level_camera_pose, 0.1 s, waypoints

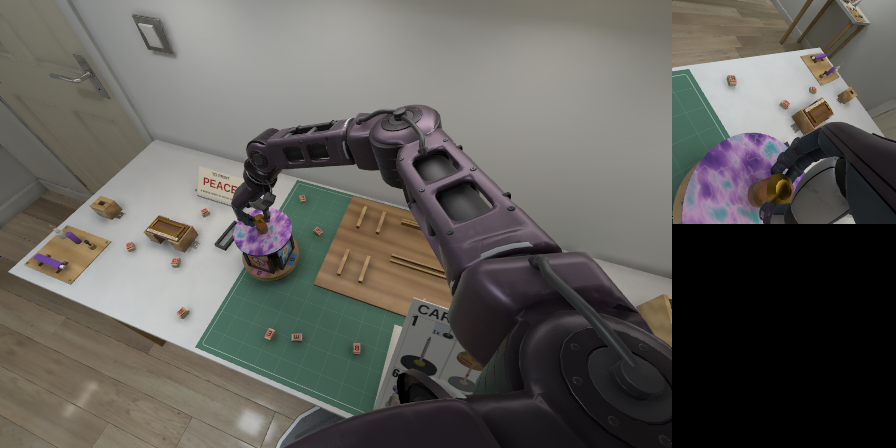R -177 557 418, 21 98 0, -98 21 3, 23, tips 13 22 104, 20 57 105, 5 57 105, -8 34 54, -17 33 48. Base. Head -26 54. Camera 1548, 0 81 59, 100 0 0
R456639355521598500402521503023t500500500i500500500m500500500r500500500l500500500 B500500500 E500500

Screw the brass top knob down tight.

R455639355517598487422522559008t502515496i499492498m500492497r500500497l500500498 E501500
